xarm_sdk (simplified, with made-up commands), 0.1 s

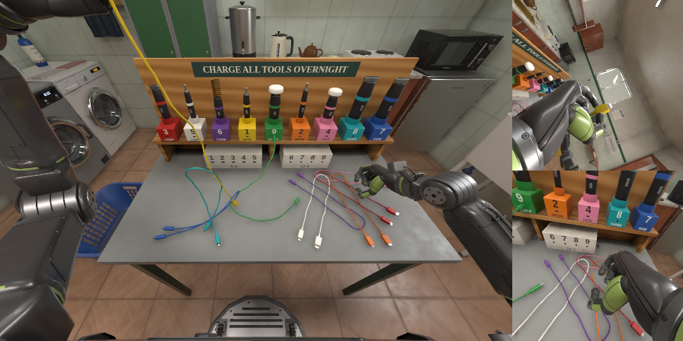R 456 -327 113, 17 43 -89, 96 -27 5, 17, tips 17 25 106, 17 69 107, 6 44 74, -10 40 66, -21 39 59. L 382 161 623, -42 -82 39, -88 47 3, 5, tips 20 -33 107, 18 -60 109, 6 -45 62, -10 -43 56, -22 -42 51. Base. Head 0 46. Camera 103 -1 556, 69 0 -72, 0 -100 0
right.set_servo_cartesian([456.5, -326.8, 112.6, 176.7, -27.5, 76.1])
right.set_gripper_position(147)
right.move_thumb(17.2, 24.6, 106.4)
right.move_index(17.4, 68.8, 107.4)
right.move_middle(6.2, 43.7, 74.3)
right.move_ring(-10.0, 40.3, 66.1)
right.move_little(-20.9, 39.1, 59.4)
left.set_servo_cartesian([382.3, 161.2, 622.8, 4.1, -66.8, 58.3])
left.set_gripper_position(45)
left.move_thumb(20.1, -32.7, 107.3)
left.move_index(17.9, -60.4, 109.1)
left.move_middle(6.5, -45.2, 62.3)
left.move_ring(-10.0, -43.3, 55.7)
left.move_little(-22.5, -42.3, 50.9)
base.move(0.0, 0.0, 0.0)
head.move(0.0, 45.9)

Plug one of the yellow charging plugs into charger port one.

right.set_servo_cartesian([456.4, -326.9, 112.6, 176.6, -27.5, 76.1])
right.set_gripper_position(145)
right.move_thumb(17.1, 24.9, 105.9)
right.move_index(17.6, 69.3, 107.4)
right.move_middle(6.2, 43.7, 74.7)
right.move_ring(-10.0, 40.5, 65.8)
right.move_little(-20.5, 39.1, 59.5)
left.set_servo_cartesian([379.8, 164.5, 667.0, 4.0, -66.7, 58.6])
left.set_gripper_position(0)
left.move_thumb(22.9, -62.7, 83.4)
left.move_index(26.0, -29.5, 83.0)
left.move_middle(6.5, -44.7, 61.8)
left.move_ring(-10.1, -43.4, 55.5)
left.move_little(-22.2, -42.3, 51.1)
head.move(-0.1, 45.8)
